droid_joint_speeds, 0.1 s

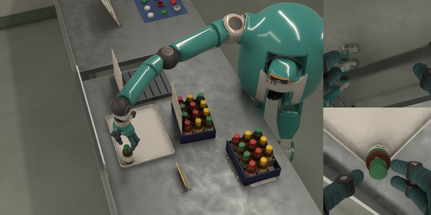R joints 77 69 -72 33 97 -87 -93, 510 -610 127, -1 -1 -100, 29 96 -2, 33, tips 0 -26 145, 12 24 147, -12 24 147. L joints 83 119 -65 112 -67 94 21, 296 483 287, 0 0 -100, 100 9 0, 90, tips 0 54 146, 12 -53 147, -12 -53 147. Torso joints 485. Base. Camera 1572 -209 1619, -64 -15 -75, -18 98 -4

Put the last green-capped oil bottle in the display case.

[-0.10, -0.04, 0.03, -0.03, 0.01, 0.09, -0.02, 0.74, 0.000, 0.000, 0.000, 0.000, 0.000, 0.000, 0.000, 0.000, 0.000, 0.00, 0.00, 0.00, 0.00, 0.00, 0.00, 0.00, 0.29, 0.000, 0.000, 0.000, 0.000, 0.000, 0.000, 0.000, 0.000, 0.000, 0.000, 0.000, 0.000, 0.00]
